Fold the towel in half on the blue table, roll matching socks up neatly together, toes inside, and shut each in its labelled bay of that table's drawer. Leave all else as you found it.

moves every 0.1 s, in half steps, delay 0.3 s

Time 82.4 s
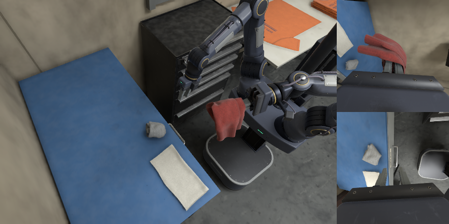C556 R521700407479597485574525563033e589610460 L549633341408525469475403497006e680607349

R493600507478498511500
R491618509475498512500
R491622509474500513500
R493610510476500513500
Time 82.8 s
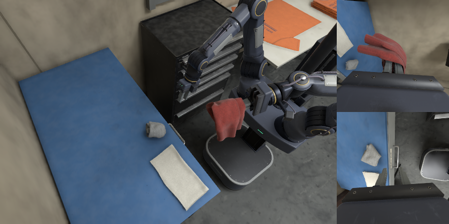C556 R520711407475594478572533560033e585611459 L549633341408525469475403497006e680607349

R495592511482500512500
R495584511483500510500
R494594508480500511500
R491604506478500511497
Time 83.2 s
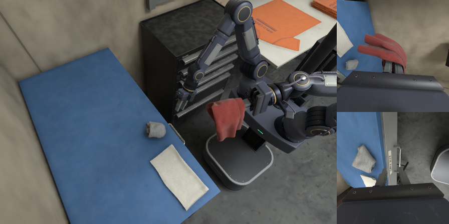C556 R519732408469588464569547555033e573618460 L549633341408525469475403497006e680607349

R486604495479500510500e415642580
R478590482484500509500
R476576471491500506500
R476562464
